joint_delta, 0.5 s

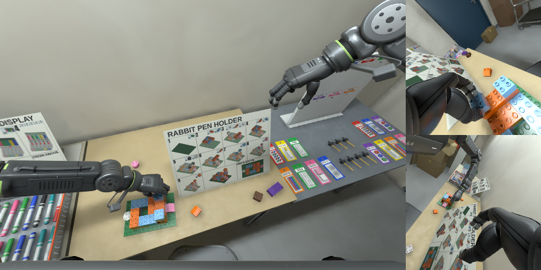R joints 95 65 -78 105 123 -79 -44, 449 -218 422, 0 0 -100, 6 100 0, 51, tips 13 8 105, 20 71 105, 6 71 105, -8 34 55, -18 33 50. L joints 76 64 -123 122 74 -21 -25, 327 162 98, 0 -1 -100, -16 99 -1, 26, tips 13 -18 105, 20 -57 105, 5 -57 105, -9 -36 47, -19 -35 43. Torso joints 818. Base. Head 0 52. Camera 129 0 701, 62 0 -79, 0 -100 0

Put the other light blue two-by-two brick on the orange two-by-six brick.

R500500500500500500500501t500500500i501501500m500500500r500500500l501500499 L488491500487494509501485t502483496i499508498m500509497r500500500l500500500 E501501
